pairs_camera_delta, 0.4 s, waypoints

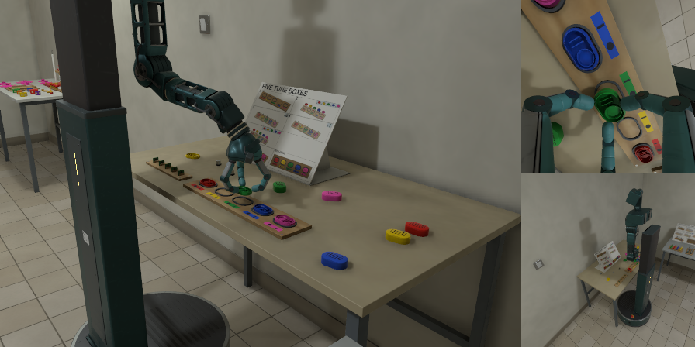R -46 47 1265, -1 95 32, -95 -11 31, 41, tips 0 -31 136, 24 14 137, -24 14 137. Base. Camera 495, 0 -95 -32

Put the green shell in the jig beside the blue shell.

position x=+0 y=+3 z=+2 rotation rx=+0.5 ry=+2.1 rz=+0.2 grip=-15 thumb thumb_x=+0 thumb_y=+3 thumb_z=-2 index index_x=-3 index_y=-4 index_z=-2 middle middle_x=+1 middle_y=-3 middle_z=-1
